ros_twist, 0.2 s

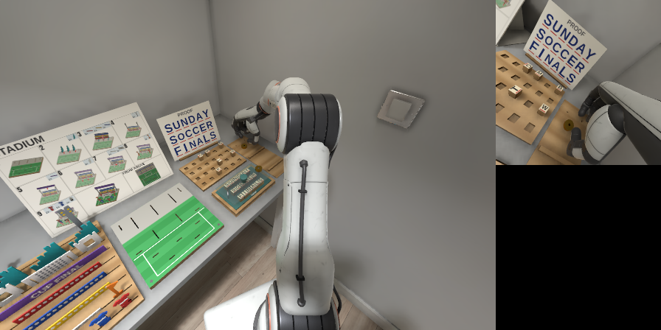R 739 -165 35, 0 1 -100, 92 40 0, 16, tips 24 40 155, 24 94 156, 8 62 106, -14 57 94, -30 56 84. Camera 18 124 637, 66 -27 -70, -38 -92 0

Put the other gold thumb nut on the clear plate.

twist: {linear: {x: -0.009, y: 0.024, z: -0.083}, angular: {x: -0.04, y: 0.02, z: 0.00}}
gripper: {position: 0.016}
thumb: {thumb_x: 0.000, thumb_y: 0.000, thumb_z: 0.000}
index: {index_x: 0.000, index_y: 0.000, index_z: 0.000}
middle: {middle_x: 0.000, middle_y: 0.000, middle_z: 0.000}
ring: {ring_x: 0.000, ring_y: 0.000, ring_z: 0.000}
little: {little_x: 0.000, little_y: 0.000, little_z: 0.000}
